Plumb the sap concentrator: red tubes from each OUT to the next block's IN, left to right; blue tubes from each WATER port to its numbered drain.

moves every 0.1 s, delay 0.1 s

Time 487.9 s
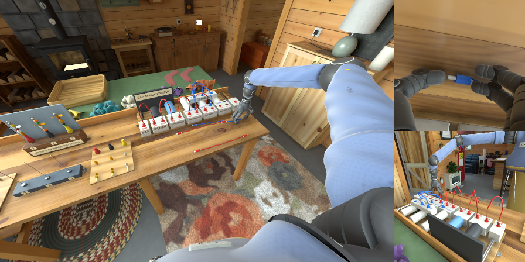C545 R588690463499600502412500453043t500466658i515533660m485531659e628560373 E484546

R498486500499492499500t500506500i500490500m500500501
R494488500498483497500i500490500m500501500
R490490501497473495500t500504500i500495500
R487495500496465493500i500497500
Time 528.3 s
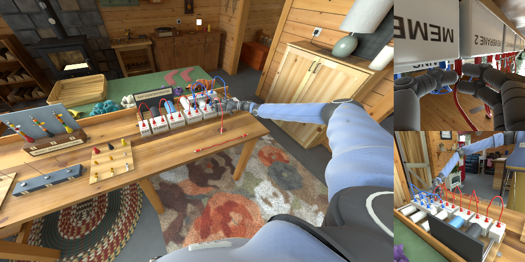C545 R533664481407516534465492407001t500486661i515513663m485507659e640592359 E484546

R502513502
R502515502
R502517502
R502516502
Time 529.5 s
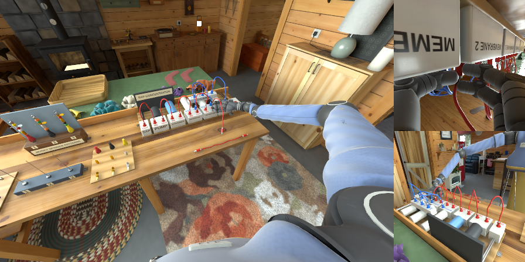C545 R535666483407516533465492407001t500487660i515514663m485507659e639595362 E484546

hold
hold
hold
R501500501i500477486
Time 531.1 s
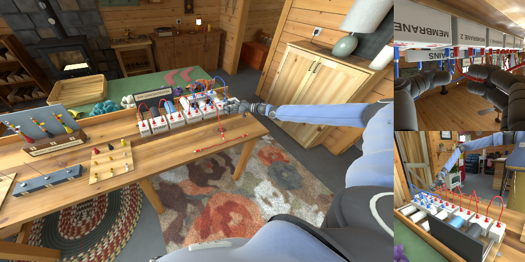C545 R556658466414522545452490413024t500476659i515523660m485523660e660581343 E484546

R531491458493517494500e543468444
R513498459492520493500e534476450
R498506460491522492500e523483463
R488509463491523491500
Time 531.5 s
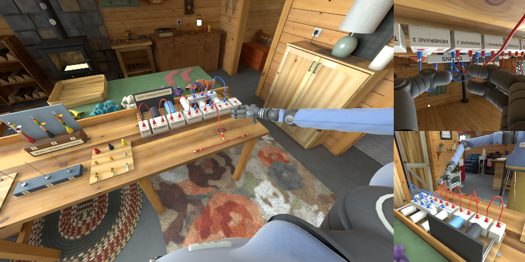C545 R566654449432535564429487431024t500476659i515523660m485523660e677569322 E484546

R482512466491522491500
R478514469491522492500
R477515472492522492500
R479514475493520493500
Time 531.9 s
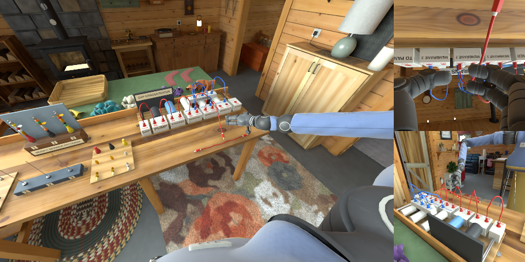C545 R559658435461551577409490460024t500476659i515523660m485523660e680567321 E484546

R481513478493518493500
R481512478493518493500
R483510483494515494500e472501540
R488508490496511496500e473496536
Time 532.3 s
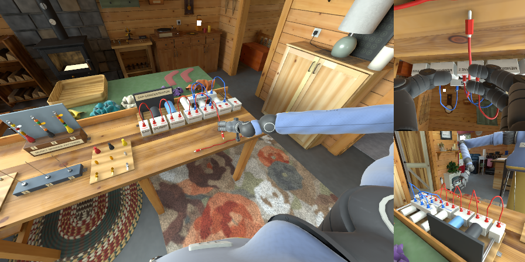C545 R551663423486561578401497486024t500476659i515523660m485523660e671571332 E484546

R492508494496509497500e472496535
R493510494496508497500e468498537
R494510496497508497500e464502539
R496510500498506497500
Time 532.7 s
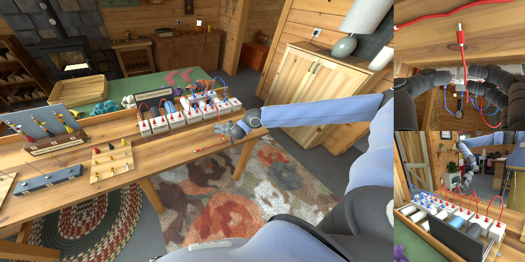C545 R547665419498564577400500498024t500476659i515523660m485523660e661571346 E484546

R499510504498504498500
R501508505498503499500
hold
hold
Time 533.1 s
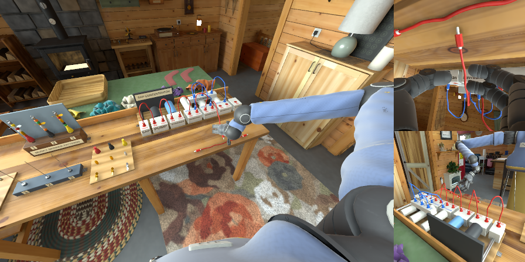C545 R546666419503565576400502503024t500476659i515523660m485523660e653572354 E484546

hold
R502511503496497499500
R503518505493493498500
R504526507489488497500
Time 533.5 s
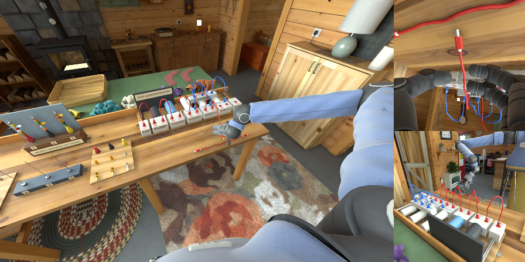C545 R546668419502568573400504500024t500476659i515523660m485523660e652572355 E484546

R503531509486484496500
R502531511486485497500
R501527511489489498500e500494501
R500521509494494499500
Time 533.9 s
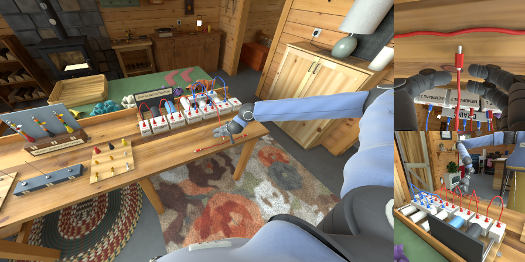C545 R547680422493580560402507480024t500476659i515523660m485523660e656572352 E484546

R499514508t500504500i500496500m500496500
R500510505499499500500i500495500m500495500
R500506504t500504500m500495500
R500504503t500503500i500495500m500495500
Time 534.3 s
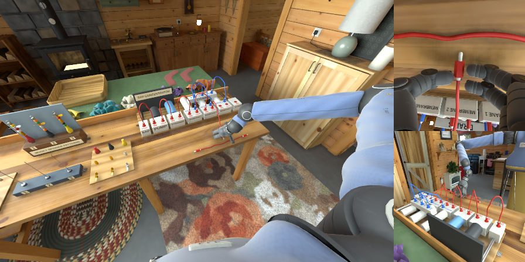C545 R547686424492582556403507475017t500479659i515519660m485519660e654573352 E484546

Rt500503500i500495500m500495500
Rt500503500i500495500m500495500
Rt500498500i500501500m500495500
Rm500495500
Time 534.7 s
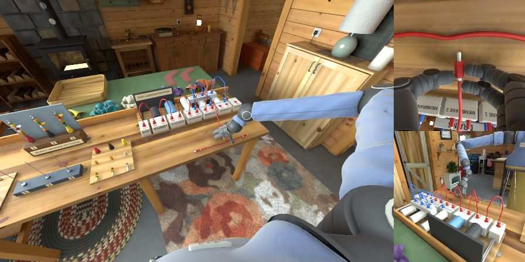C545 R547686425492582556403507475011t500482659i515516661m485514660e654573353 E484546

Rm500495500
Rm500495500
Rm500495500
Rm500494500
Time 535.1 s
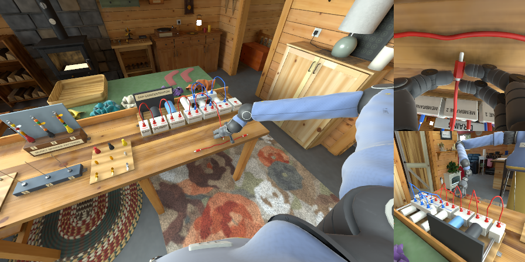C545 R547686425492582556403507475012t500479659i515517660m485509661e654573353 E484546

Rm500494500
Rt500509496i500494497m500495496
Rt500514493i500490495m500493494
R500502500t500513494i500490496
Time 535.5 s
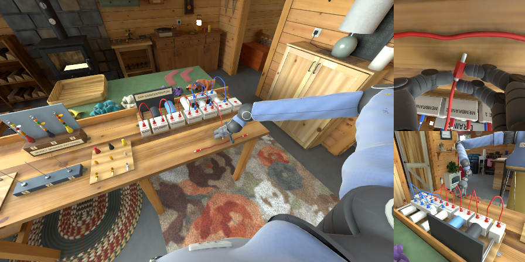C545 R546686425492582556403507475008t500481658i515517660m485505660e654573353 E484546

R500501500
Rt500511495m500493496
Ri500489495m500492495
Rt500512494m500491495
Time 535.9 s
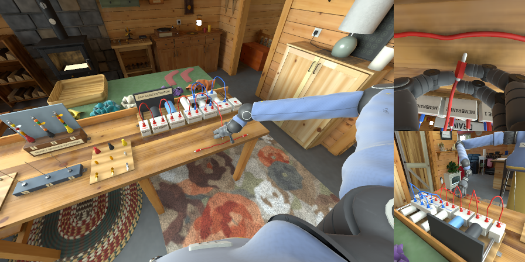C545 R546685425492582556403507475006t500483658i515517661m485505659e654573353 E484546

Ri500488494
R501501502t500513493m500490494
R501498503i500487494
R501493507501499501500t500514493m500489494
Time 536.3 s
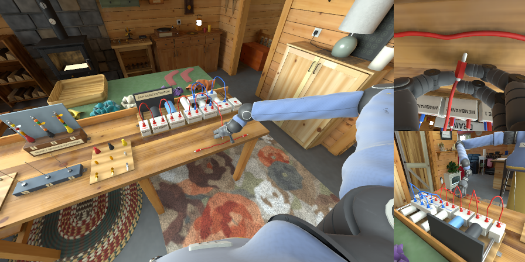C545 R546685425492582556403507475005t500483658i515517661m485505659e654573353 E484546

R502488514503497502500i500486493
R504483524506494504500t500514492
R506480536510491506500t500515491i500485492m500487493
R508478546513488508500t500517490i500483491m500486492e526493472
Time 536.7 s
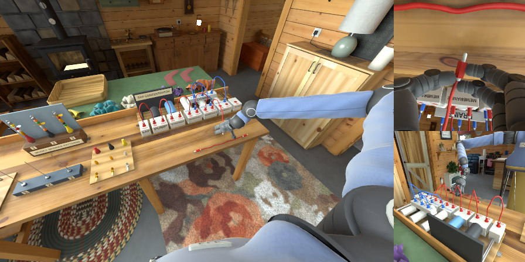C545 R547678432485578561405505470005t500483658i515517661m485505660e658571349 E484546

R510477554516486510500t500519489i500482490m500485491e524496472
R512477557518484511500t500521487i500480489m500483489e521497475
R513479556518484511500
R512479556518485511500
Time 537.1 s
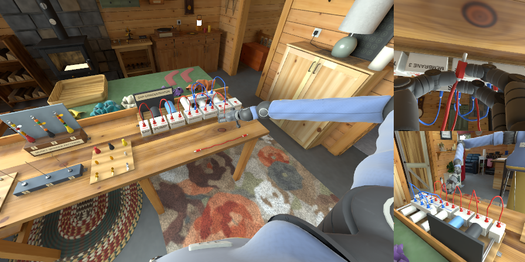C545 R551667455463560571412503452004t500484658i515517661m485505659e665571341 E484546

R510480557518485511500m500483489
R507483555517486510500i500479488
R501488551514488508500e486508515
R495494543510492506500e483507518
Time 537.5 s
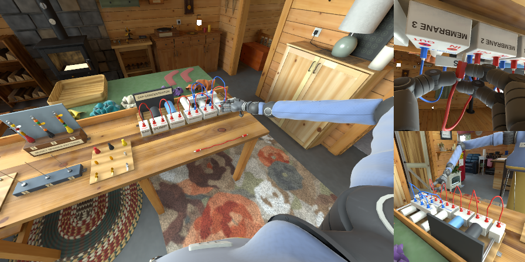C545 R553658478441537572424504436004t500484658i515517661m485505659e663575341 E484546

R489499533507496503500e484507516
R490503520e489505511
R492502511501500501500
R496502505
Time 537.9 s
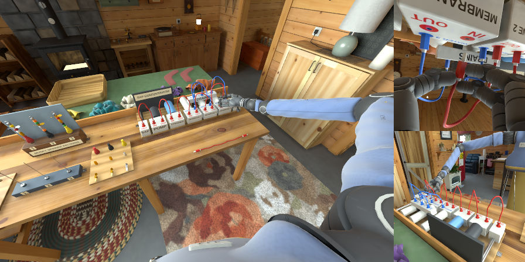C545 R549657489436529571427507432004t500484658i515517661m485505659e655579348 E484546

hold
R500503502
hold
R501504503500500500500
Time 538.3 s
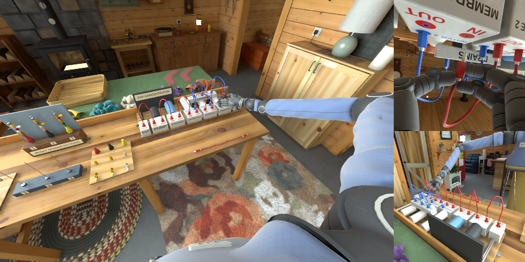C545 R549656490436528571427507432004t500484658i515517661m485505659e654580350 E484546

hold
R501505502
R501509502501500501500
R501513502502500502500
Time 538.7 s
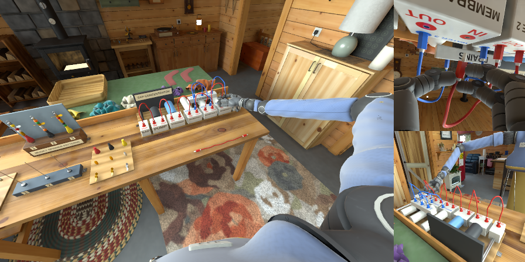C545 R549657490435528571427507432004t500484658i515517661m485505659e654580350 E484546

R501515501502500502500
R500515501
R501514502
R501511502
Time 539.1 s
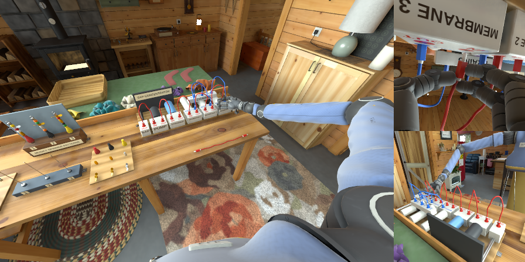C545 R549662490435525572427507432004t500484658i515517661m485504659e652584351 E484546

R501509501
R501508501
hold
R501506502500500500500
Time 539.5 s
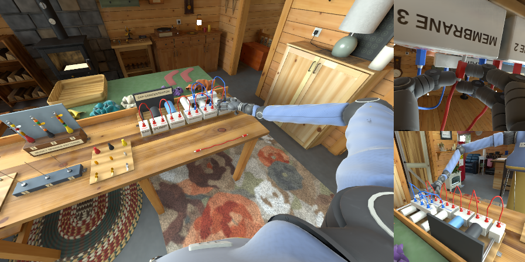C545 R549664491435525572427507432004t500484658i515517661m485504659e651586352 E484546

hold
hold
R500507500
R499508499
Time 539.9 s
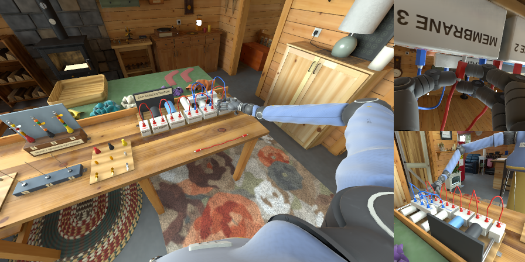C545 R549664491435524572427507432004t500484658i515517661m485504659e651586352 E484546

R499511499499500500500
R499513500498500501500
R500514500498501502500
R500517500498501502500t500521487
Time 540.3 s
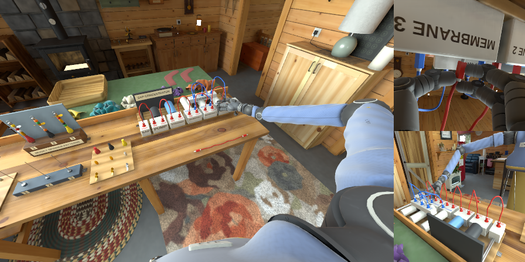C545 R549665491435524572427506432004t500484658i515517661m485504659e651587352 E484546

R500520500498500502500
R500522500497500502500e501498500
Re503498498
Ri500481489
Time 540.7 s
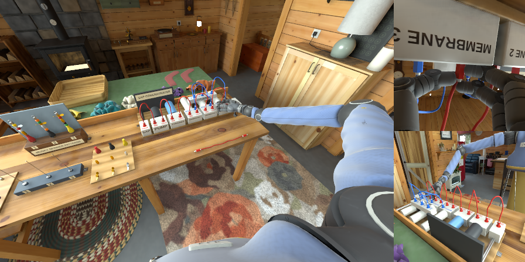C545 R549667492435524572426503432003t500484657i515515660m485504659e650588355 E484546

hold
hold
R501510502
R502503503
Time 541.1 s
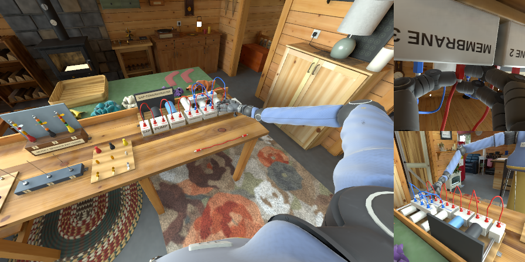C545 R550667493435524572426503432003t500485657i515515661m485504658e650588356 E484546

R502501503
hold
R501500502
hold
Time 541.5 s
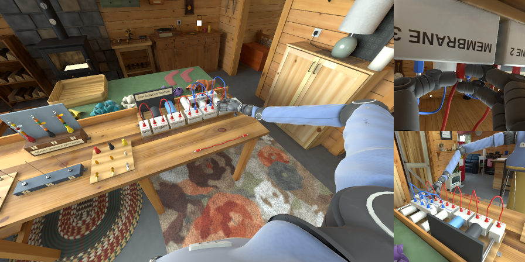C545 R549666491435525572426502432003t500485657i515516661m485505659e651587353 E484546

hold
Rt500517489i500483490m500486492
R501500502t500507495i500492494m500498497
R501500501t500495500i500503498m500512500
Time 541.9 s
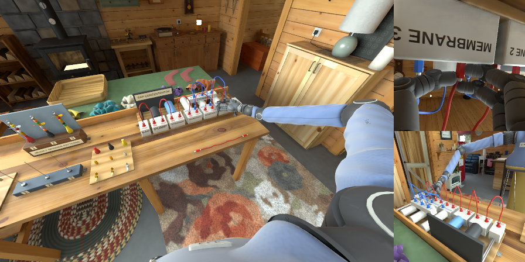C545 R549666490435525572426502432003t500485657i515516661m485505659e651587352 E484546

Rt500491501i500506499m500516501
R503499499t500490502i500507500m500516501
R506499495t500494501i500506500m500510501
R511498489499499498500t500498501i500502501m500503501
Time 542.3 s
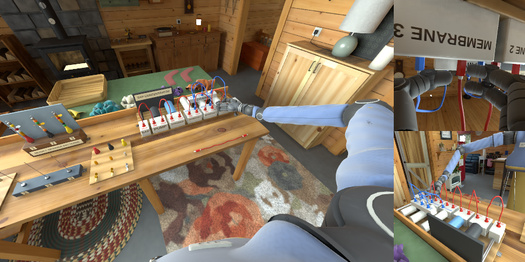C545 R549665489435524572426502432023t500476658i515522660m485522660e651586351 E484546

R515498482499497495500t500501500
R519499475498494490500t500501500i500499500m500499500e525470481
R520502467496490484500
R519504463494486477500
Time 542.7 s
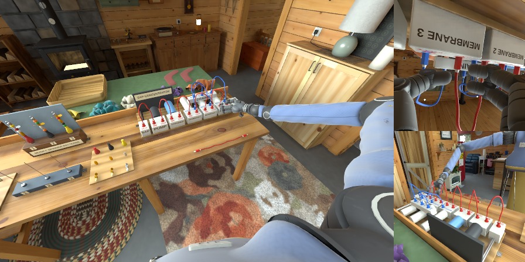C545 R555664479434533567431508428024t500476658i515523660m485523660e658580345 E484546

R518508461492483472500
R517509460492482470500
R517510458491481468500
R517511456490479465500e497464506
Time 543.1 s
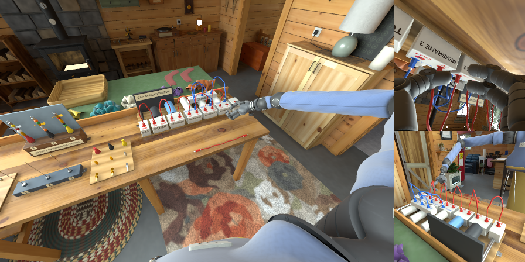C545 R562667462440564548456524413024t500476658i515523660m485523660e666566340 E484546

R518512453490478463500
R518512453490479462500
R517512454490479463500e473470529
R516512456490480465500e469471532
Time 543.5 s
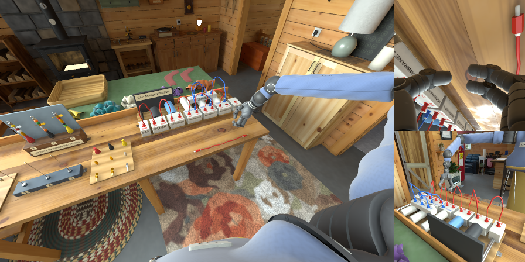C545 R570672440470592524497525403024t500476658i515523660m485523660e662555344 E484546

R515513458490482466500e462475536
R514514465492485471500e463482533
R511514474494488477500e468488527
R508513484495492485500e475492520
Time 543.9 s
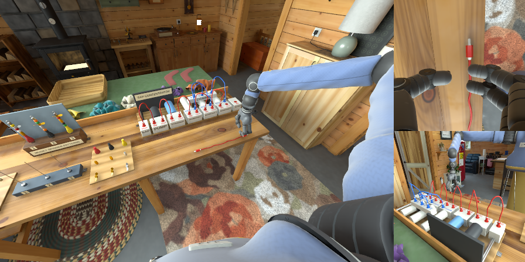C545 R577677423507599511529508405024t500476658i515523660m485523660e650547357 E484546

R505512493497496492500
R503508499
R501505501
R500503502499500499500
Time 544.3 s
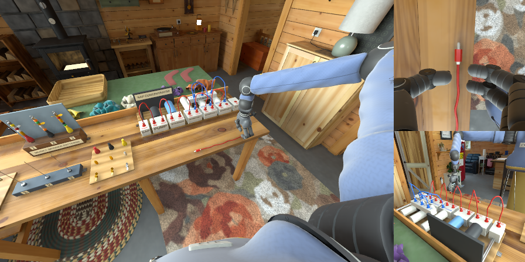C545 R579680419517598508534502406024t500476658i515523660m485523660e644546363 E484546

hold
hold
R502506502
R505511503500501500500
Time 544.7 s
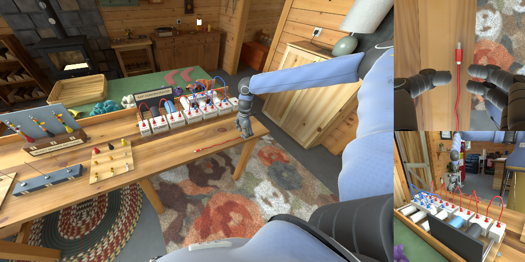C545 R578680419517598508535501406024t500476658i515523660m485523660e642546363 E484546

R508517505
R510522506500501500500
R508522506
R505519504t500501500i500498500m500498500
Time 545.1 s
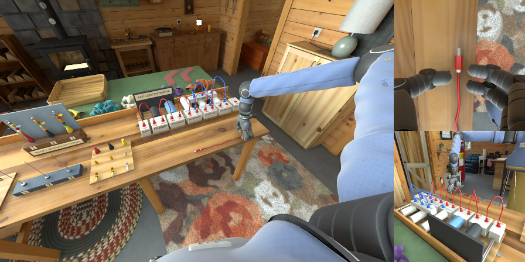C545 R582687421518598507533501406024t500476658i515523660m485523660e642549364 E484546

R503513503t500509500i500495500m500495500
R502510501500500500500
Rt500504500i500495500m500496501
Rt500502500i500495500m500497502
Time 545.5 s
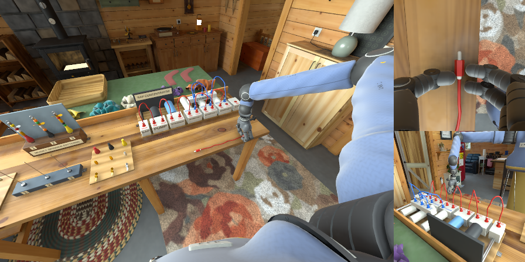C545 R583691421518598507533501406012t500483658i515518660m485518658e641551364 E484546

Rt500502500i500495500m500497502
Rm500497502
R501506503t500498500i500499500m500497502
Rt500502498i500497498m500500501
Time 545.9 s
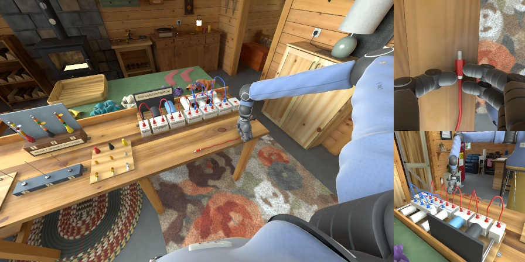C545 R583691422518598507533501406008t500484659i515515660m485515658e642551365 E484546

hold
Ri500497499m500500501
hold
hold
R501503502
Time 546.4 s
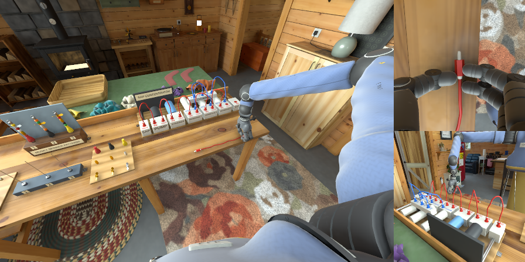C545 R583691422518598507533501406007t500484658i515514660m485515658e642552365 E484546

R501500502
R501495501e503487497
R500488500t500503499i500497499e507486494
R500479500501500503500m500499500e518486485
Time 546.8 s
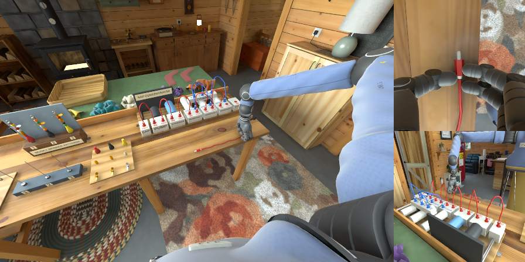C545 R583690422518598507533501406007t500485658i515514660m485515659e642550364 E484546

R501473500502500508500t500504498i500496498m500498499e529487475
R501471499504500514500t500504498e544490460
R502472500506500518500t500505498i500495498m500497499e551496450
R503476501507499522500e555502441
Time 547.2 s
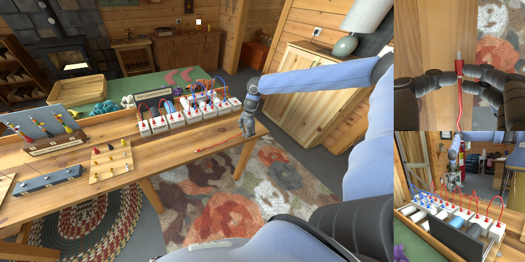C545 R583679421507599511533508406007t500485658i515514660m485515659e652547354 E484546

R502480502508499524500t500506497i500494497m500497498e553508436
R503482503508499526500i500493497m500496498e550514433
R502482503509499528500t500507497e546520430
R503479504510499530500t500507496m500495498
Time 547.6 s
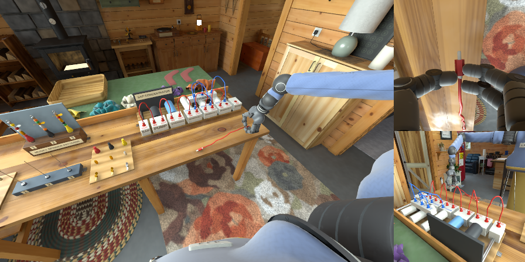C545 R583667422475594522527529408006t500486658i515514660m485514659e672549332 E484546

R504479503511499532500t500508496i500492496
R504475504512499535500t500508495i500491496m500495497
R503474505512499536500t500509495m500494497
R502475506511499533500
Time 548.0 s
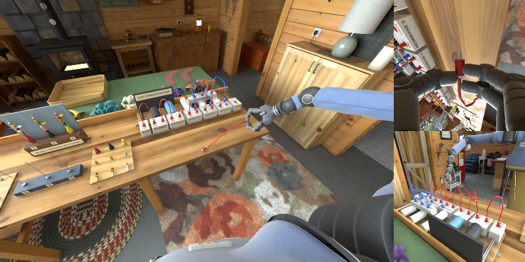C545 R582656423438570535510551415005t500486658i515514660m485513659e685558307 E484546

R501476507511499530500t500510494i500490495
R501478508510499527500
R500479509508499525500t500511494i500489495m500493497
R500480510507500523500
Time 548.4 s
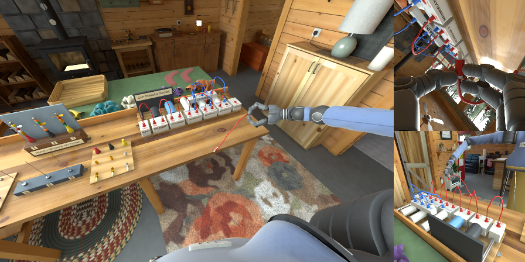C545 R582643426415533542487563424005t500486658i515514661m485513659e688561301 E484546

R499481510507500522500t500512493i500488494m500492496
R498481509508500521500
R498480510508500521500t500513492i500486493m500492495e487504530
R497479510507499521500e482507535
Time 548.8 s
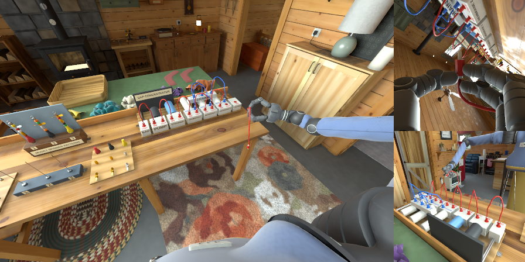C545 R581632430410502543468564431004t500487659i515514661m485512659e684563310 E484546

R495477512508499522500
R494479515508499523500t500514491i500485493m500491495
R492477518508499525500
R491481519507499522500t500515490i500484492
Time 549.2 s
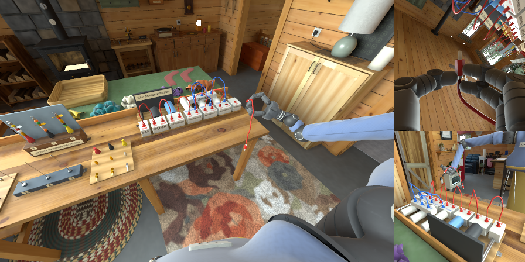C545 R579621434413471541450560437003t500487659i515514661m485511659e674569327 E484546

R491490519505500515500e481528520
R492495520503500511500t500516489i500483491m500490494e489527507
R492497519503500509500e490529504
R491498522502500508500e490528502
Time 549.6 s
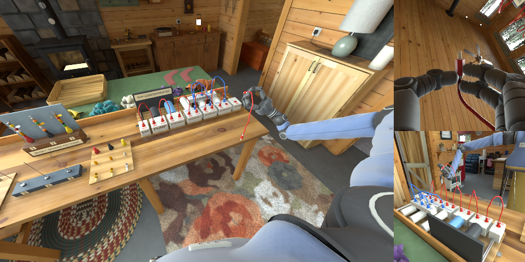C545 R576613441422449537438552440003t500487659i515514661m485510658e664583337 E484546

R486505535499500505500t500518488i500482490m500490494e487531503
R483514548496500501500e484533504
R483524552490500496500e491521501
R486533550482499492500t500519487i500481490m500489494
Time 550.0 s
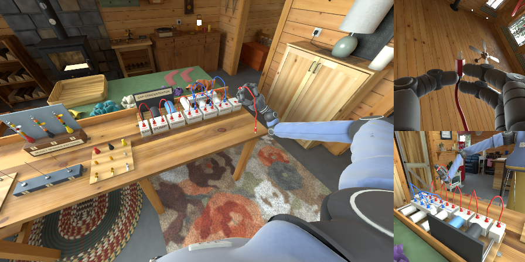C545 R570614455425444536436548440002t500487659i515514661m485509658e656599342 E484546

R491540544475498487500
R492544539470498483500t500520486i500480489m500488494
R495546534467498481500
R495546532467497481500t500521485i500479488m500488493
